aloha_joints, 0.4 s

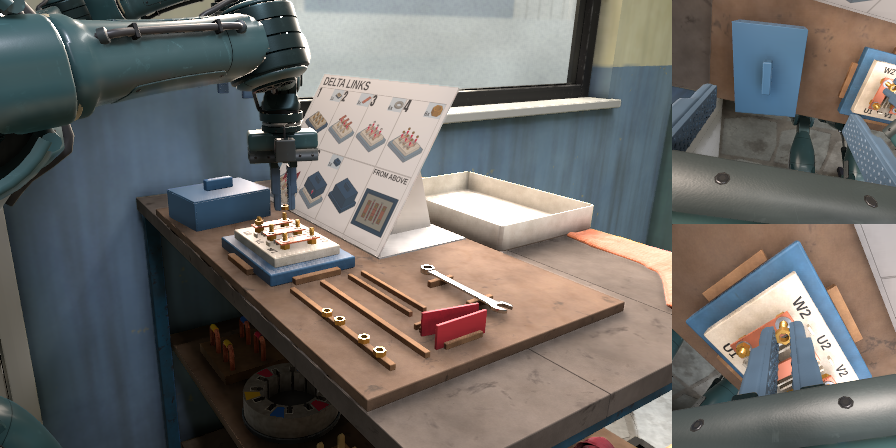R joints 96 -14 -106 52 -75 80 -6, 496 119 94, 1 -1 -100, 94 -34 1, 12. L joints 107 52 -88 84 -81 106 -147, 498 321 266, 0 0 -100, 0 -100 0, 110. Torso joints 388. Base. Camera 79 -711 355, 50 81 -31, 85 -53 0
[1.875, 0.906, -1.542, 1.458, -1.409, 1.857, -2.564, 1.00, 1.676, -0.239, -1.853, 0.914, -1.309, 1.395, -0.105, 0.11, 0.388, 0.000, 0.000, 0.000]

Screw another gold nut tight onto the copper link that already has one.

[1.876, 0.906, -1.542, 1.458, -1.409, 1.857, -2.563, 1.00, 1.673, -0.235, -1.856, 0.923, -1.312, 1.389, -0.100, 0.08, 0.388, 0.000, 0.000, 0.000]
